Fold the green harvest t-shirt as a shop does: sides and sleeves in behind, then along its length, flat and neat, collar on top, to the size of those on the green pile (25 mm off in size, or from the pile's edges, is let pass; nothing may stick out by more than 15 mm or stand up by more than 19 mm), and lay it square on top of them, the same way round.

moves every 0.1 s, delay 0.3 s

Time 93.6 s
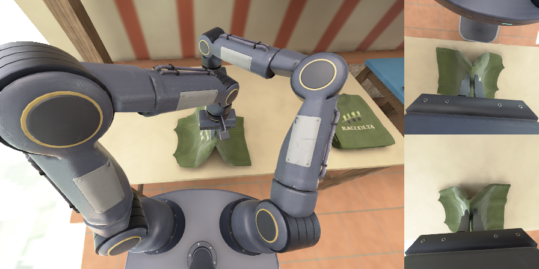C559 R511627376501600500600499506007e565559319 L514627326500600500400500494008e462531278

R499479499 L500479499
R500478499 L500478499
R500478499 L500479499
R500478499 L500479499
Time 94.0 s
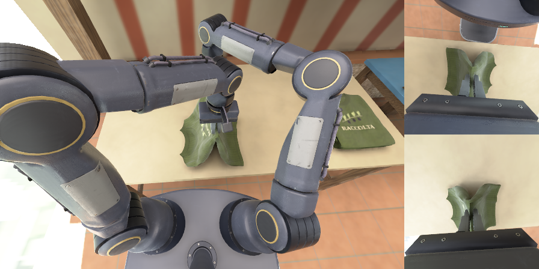C559 R511619376500600500600500506007e564557318 L514619326500600500400500493008e460531277

R500479499 L500479499
R500480499 L500480498
R500480499 L500480498
R500481499 L500481499500500501500
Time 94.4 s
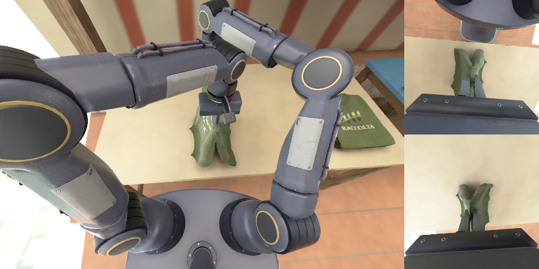C559 R511610376500600500600500506007e562555316 L515610326500600500400500493008e458530275

R499482499 L500482499
R499483499 L500484499
R500484499 L499484499
R500486499 L500485499
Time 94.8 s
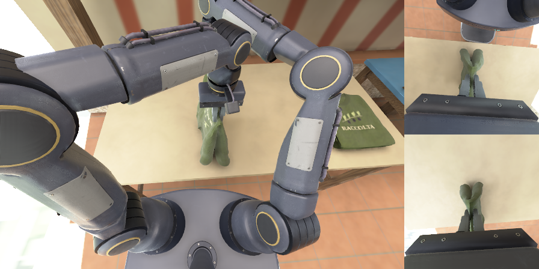C559 R511600376500600500600500506007e559554315 L515600326500600500400500494008e457530274

R500487498 L500487499
R500489499 L500489499
R500490499 L500491499
L500495499
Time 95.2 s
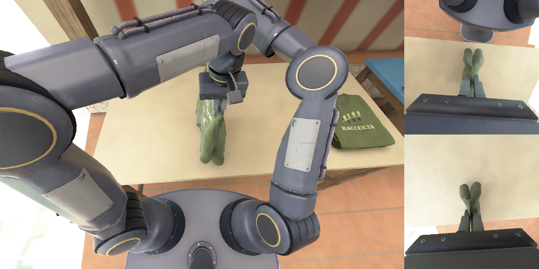C559 R511594376500600500600500506007e557553315 L515594326500600500400500494008e456529273

hold
R500499499
hold
hold
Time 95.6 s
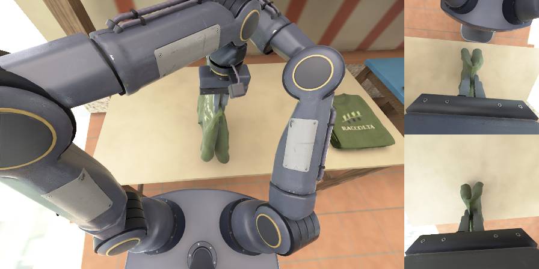C559 R511591376500600500600500506007e556553315 L515591326499600500400500494008e456529273

hold
R500499498500500501500
hold
hold
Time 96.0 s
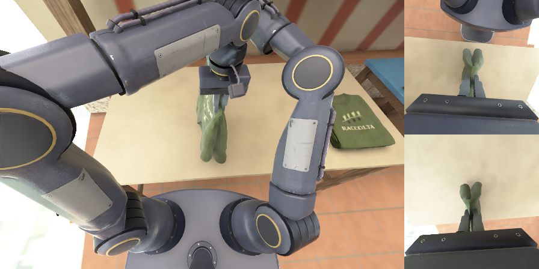C559 R511591376501600500600499506007e556553315 L515591326499600500400499494008e456529273

hold
hold
hold
hold
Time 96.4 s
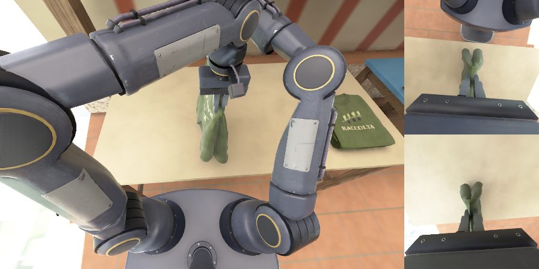C559 R511591376500600500600500506007e556553315 L515591326499600500400499494008e456529273

hold
hold
hold
R500499499
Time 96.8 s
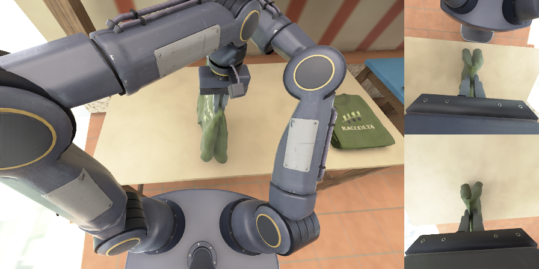C559 R511591376500600500600500506007e556553315 L515591326499600500400499494008e456529273

R503498501500503500500 L497497500500503500500
R505496503500506501500 L495496501499506500500
R506496504500507501500 L494496503499507500500
R507496504501507501500 L493496504500508500500
R508496504501508501500 L493496504501509501500
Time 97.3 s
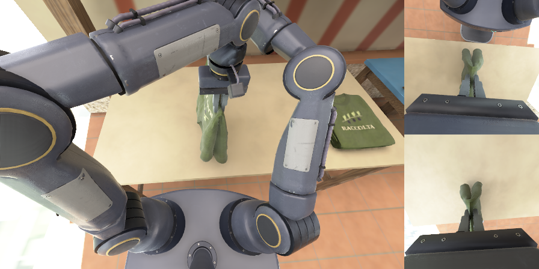C559 R512590377500600500600500503007e556553315 L514590326499600500400499497008e456529274

R509495503500509501500 L493496504500509501500
R509496504500510501500 L492496506500509501500
R509496505500510501500 L492496508500510501500
R510495505500510501500 L492496508501511501500
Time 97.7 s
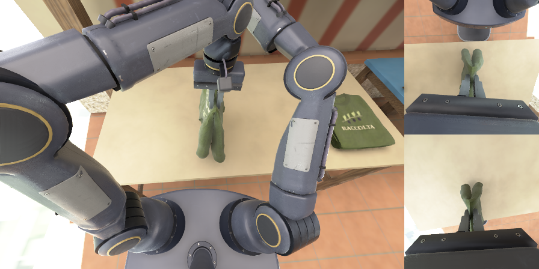C559 R516589379498600501600502491007e557553315 L511589328498600500400498509008e455530275

R510495504501511502500 L491496508501511502500
R510496504501512502500 L491495509500511502500
R510496504501511502500 L492495510500511502500
R510496505501512502500 L491496512501512501500
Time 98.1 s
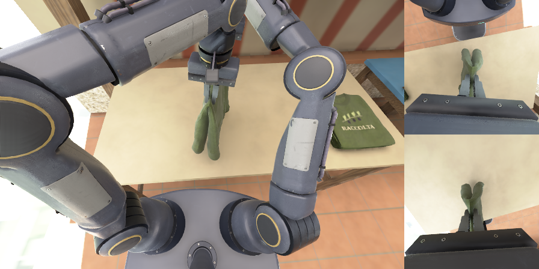C559 R519587381496600501598504478007e557554316 L508588331497600500403497522008e454530276

R510495505501512501500 L491496513501512501500
R510496504501512501500 L491496513501512502500
R510497504501512502500 L491497514501512502500
R510497504501512502500e506504503 L492497515502512502500
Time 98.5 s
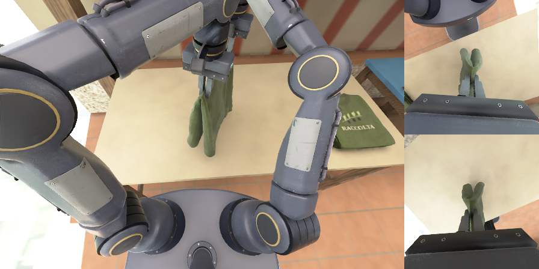C559 R524586383493600503592507461007e560554315 L504586337495600502408495539008e454530278

R509496505501512502500e505504503 L492497516502512502500
R509497505501512502500 L493498516502512502500
R509498504502512502500 L493498517502512502500
R509498503502511502500 L493498517502511502500
